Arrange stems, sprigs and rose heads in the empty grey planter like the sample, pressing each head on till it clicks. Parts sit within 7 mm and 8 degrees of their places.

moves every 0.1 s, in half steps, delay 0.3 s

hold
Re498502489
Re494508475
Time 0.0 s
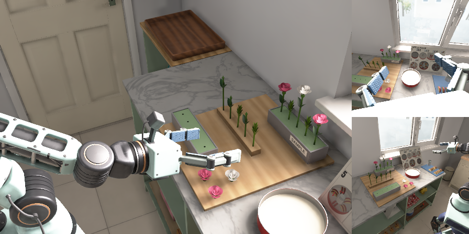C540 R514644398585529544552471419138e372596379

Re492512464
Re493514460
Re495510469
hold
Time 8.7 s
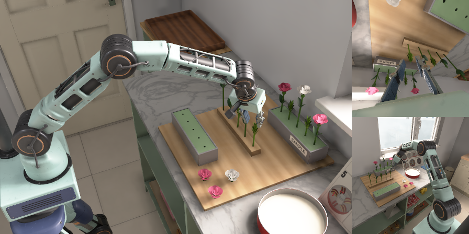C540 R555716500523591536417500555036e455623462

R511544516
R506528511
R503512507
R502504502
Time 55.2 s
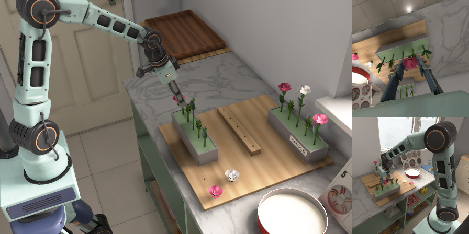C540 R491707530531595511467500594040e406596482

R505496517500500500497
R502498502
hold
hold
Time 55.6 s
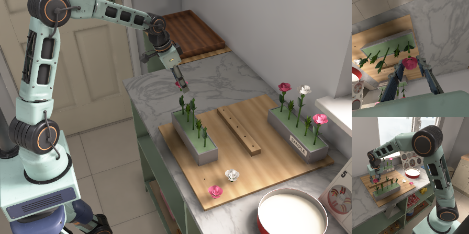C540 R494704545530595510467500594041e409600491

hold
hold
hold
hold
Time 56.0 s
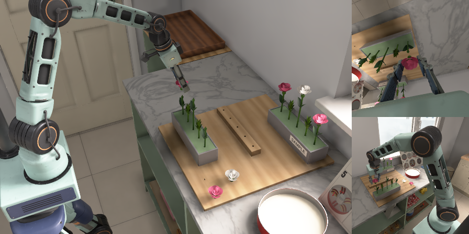C540 R494704546530595510467500594046e409600491

hold
R501514494
R501526492
R499526494
R498518498
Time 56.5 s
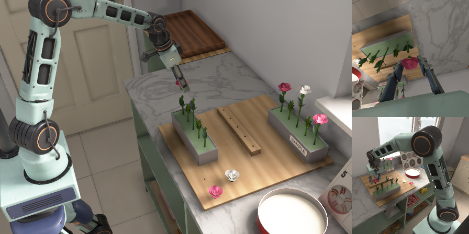C540 R494704546530595510467500594047e409600491

R498516500
R500514502
R502512500
R500512500
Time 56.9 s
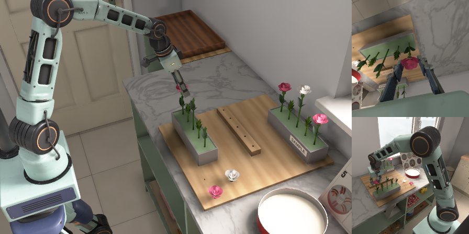C540 R494709544530595510467500594047e410601492

R500508500
hold
hold
R500510502
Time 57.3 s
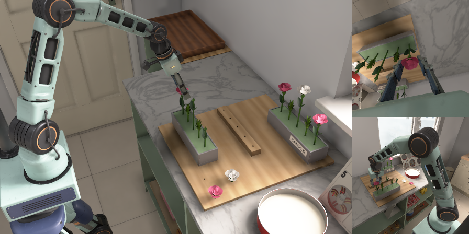C540 R494712545530595510467500594047e411602493

R499518504
R497524506500500500500
R497528506
hold
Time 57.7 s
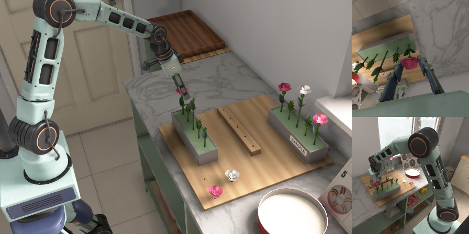C540 R494713545530595511467500594047e411602493

hold
R498516502
R498504500
R498490500
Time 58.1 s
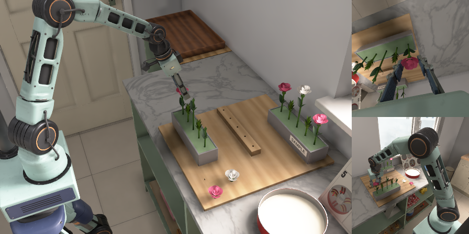C540 R494713546532594511467500594047e411602494

R498478500
R500478502
hold
hold
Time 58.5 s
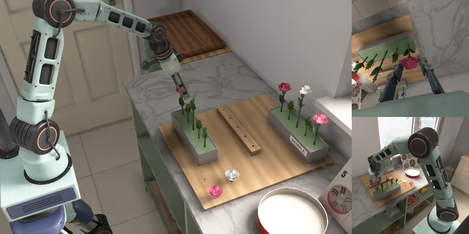C540 R494711546531595510467500594047e411602493

hold
R496510501
R493518503
R495518503502500502500
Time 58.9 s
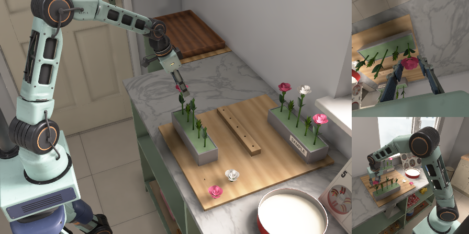C540 R494709546531595510467501594047e410601493

R497512504504500503500
hold
R497502504504500501511
hold
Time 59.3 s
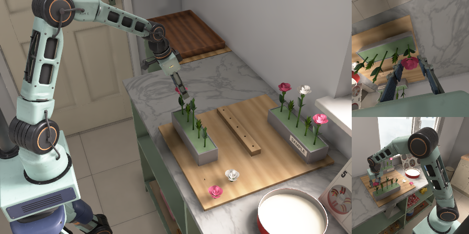C540 R493712546531595510467501594047e410602494

R502500500502500502500
R502500498
hold
hold
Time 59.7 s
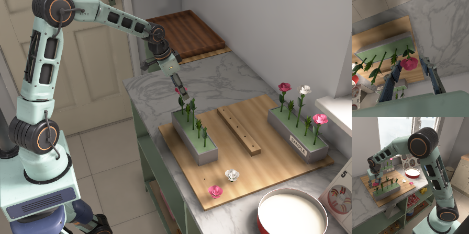C540 R493713546531595511467500594059e410602494

hold
hold
R494474497
R489448492500500500504
R488440465
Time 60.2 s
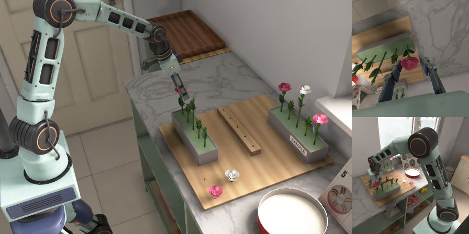C540 R493713546530595511467499594059e411602494

R491454437
R497482414
R503508403500502500500
R509528402
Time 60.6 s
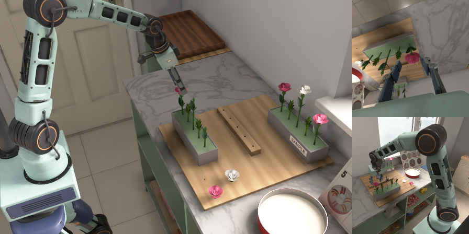C540 R491703541530595511467499594063e407598488

R515538405
R516544407498502500500
R518548408
R518548412
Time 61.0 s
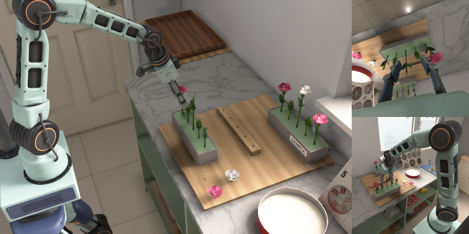C540 R492705520530595512467499595063e404594477

R518550412500502500500
R518550410
R518548412
R518550410498502500500
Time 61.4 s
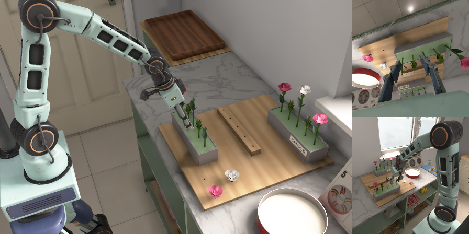C540 R496716500531595511468499595063e408594473

R518548410
R516546409
R516544409
R516546407500502500500
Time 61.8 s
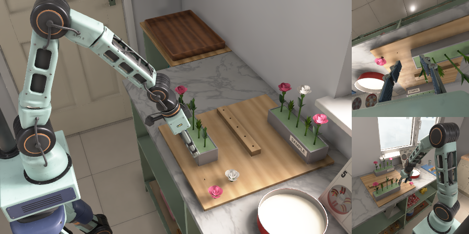C540 R500727480531595510470500595063e417596468

R516544409
R514538421
R511530437
R507516463498502498500
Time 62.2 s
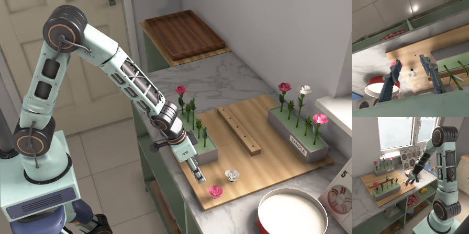C540 R503737460531595510470500596063e427600458

R503506484
R498502498500500500500
hold
hold
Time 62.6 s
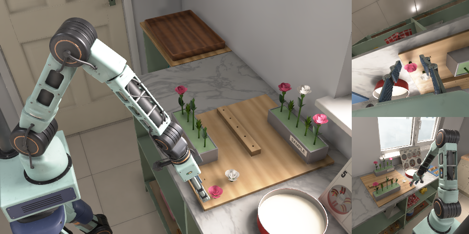C540 R505742448531594509471500596063e433604448

hold
hold
R520506502
R538512505
R548520506
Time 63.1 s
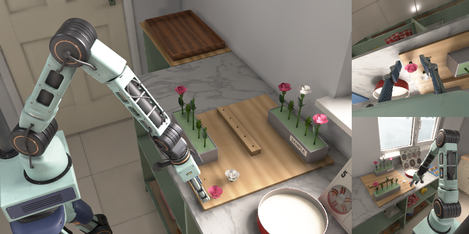C540 R505743448531594510471500596063e434604447

R546524506
R539526509500502498500
R529526507
R515516505
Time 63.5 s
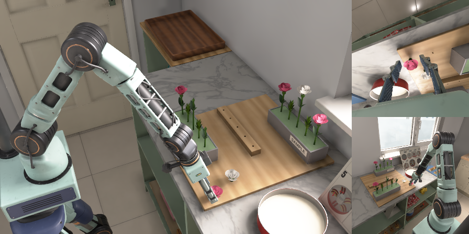C540 R513746449531595510471500596063e439608449

R506504503
hold
R500498500500500500476
hold
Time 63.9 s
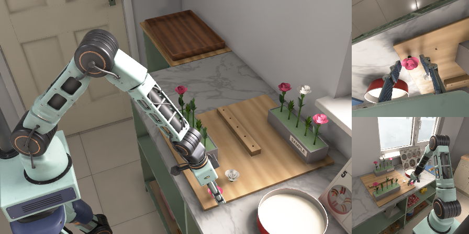C540 R518750450531594510472500596063e445613449

hold
hold
hold
hold
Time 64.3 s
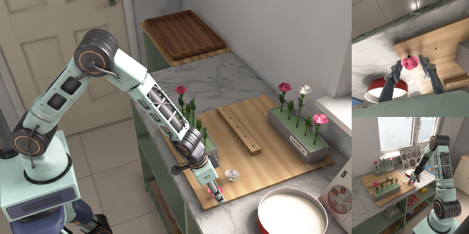C540 R519750451532594510472500596051e445613449

hold
hold
R500502500500500500497
hold
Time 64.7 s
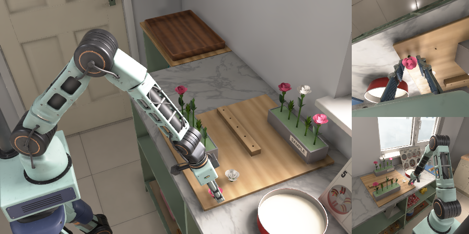C540 R519750451532594510472500596041e445612449

hold
hold
hold
R500478500e487488518
R499452504e472474530
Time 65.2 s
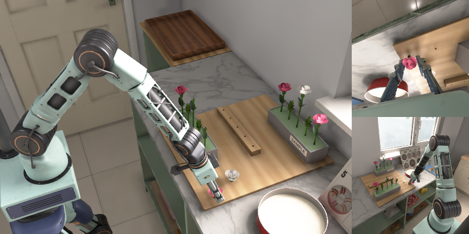C540 R519750451532594510472500596039e445612449

R497432526e459464539
R494426546
R491426561
R490430567
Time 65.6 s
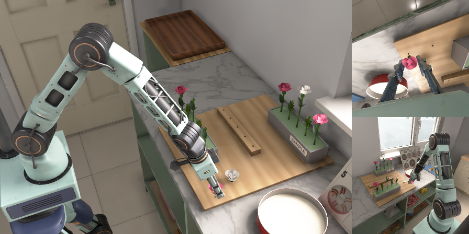C540 R518743452532594510472500596042e442610452

R492432570
R492432570
R491436572
R491440574
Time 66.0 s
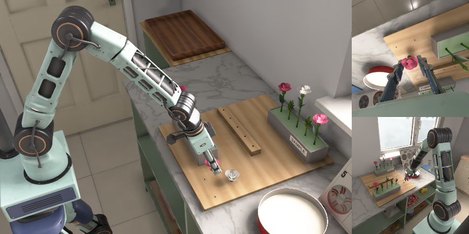C540 R517727465532594510472500596046e431602463

R492444580
R492450580
R493460572
R495470560
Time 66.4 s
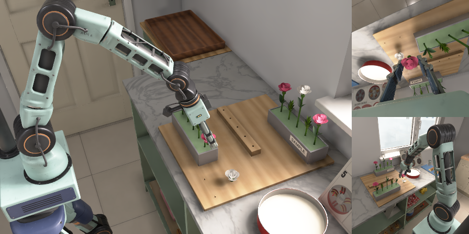C540 R515713482532594510472500596047e420598469

R497480538500500500500
R499492516
hold
hold
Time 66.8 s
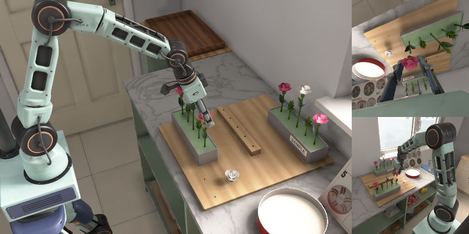C540 R513705496532594509472500596047e416596473

hold
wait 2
R502512498
R505526495
R503526496
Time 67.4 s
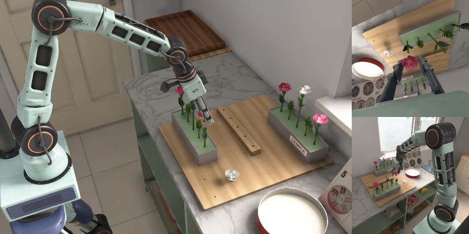C540 R513704497532594509472500596047e415596474

R500520498
R500514500
R500514500
R500514500
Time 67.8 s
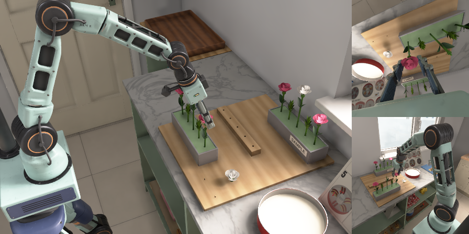C540 R514708497531594509472500596047e417597475

R500512500
R500506500
hold
hold
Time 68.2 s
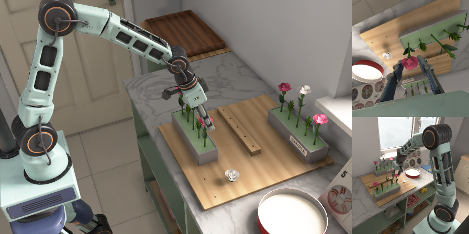C540 R514711497532594509472500596047e419598475

R498512502
R495520503
R495524503
R495528503
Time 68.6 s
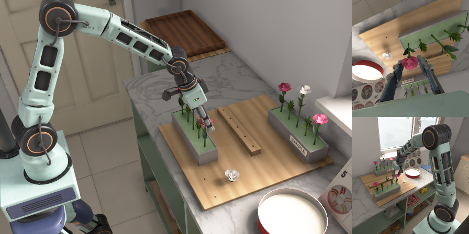C540 R514712497532594509472500596047e419598475

R494530501
R494528501
R496518501
R498504500
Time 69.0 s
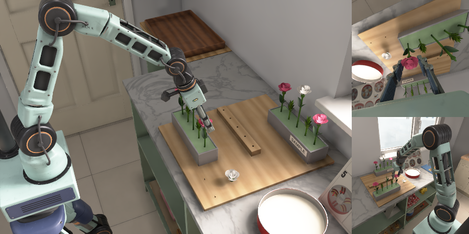C540 R514712497533594510472500596047e419598476

R498490500
R498478500
R498480500
R500490500
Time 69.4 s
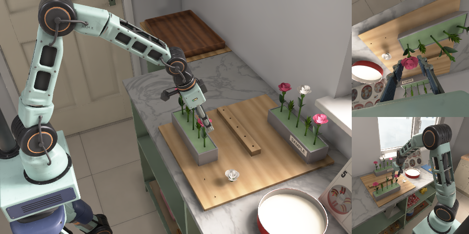C540 R513712497532594510472500596047e418598475

hold
hold
hold
R498510502
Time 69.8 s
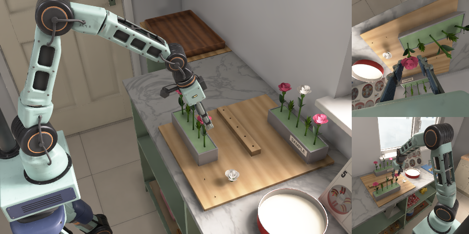C540 R513709497532594509472500596047e417597475

R495520503
R495518503502500502500
R497512504
hold
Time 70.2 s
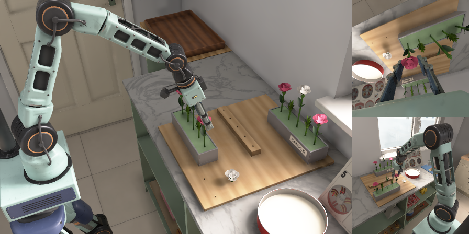C540 R513711497532594509472500596047e417597475

R497504504502500500511
hold
hold
R500500498
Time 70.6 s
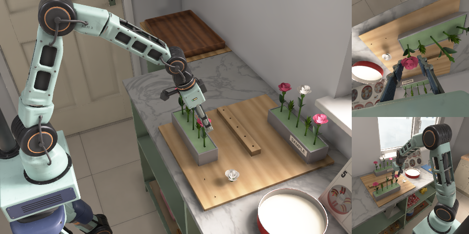C540 R513712497532594509472500596047e418598476

hold
hold
hold
R494474497
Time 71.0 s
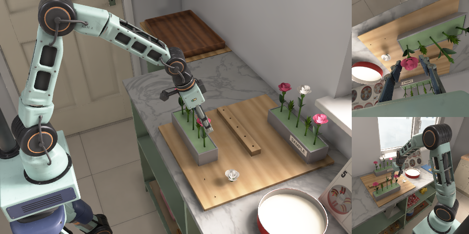C540 R512713498532594510472499596059e418598475

R487452494500500500504
R468454474
R453474455
R458510438500498500500
R476546431
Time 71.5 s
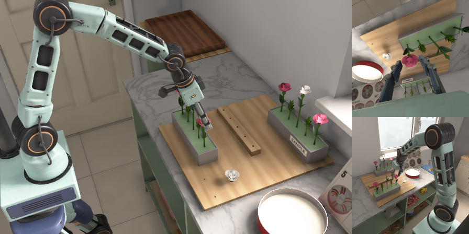C540 R511707497532594510472499596059e415596473

R505572438498498500500
R529580448498498500500
R544580455500498500500
R550578456
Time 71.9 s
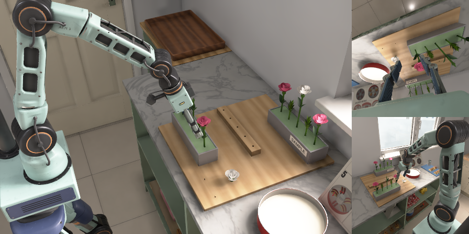C540 R503709485532594511471499596062e408593467

R550578456
R550574458500498498500
R547566462
R538552468
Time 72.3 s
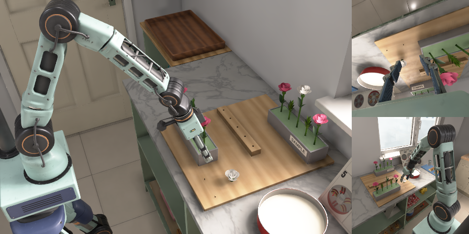C540 R511727474532594511470500595063e425599466

R521530483
R509510494
hold
hold
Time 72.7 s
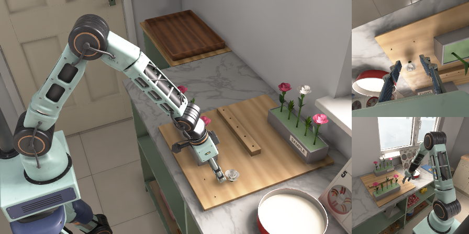C540 R520740466532594511469499595063e441609461

hold
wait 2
R519506505
R537514511
R546524514e532532524
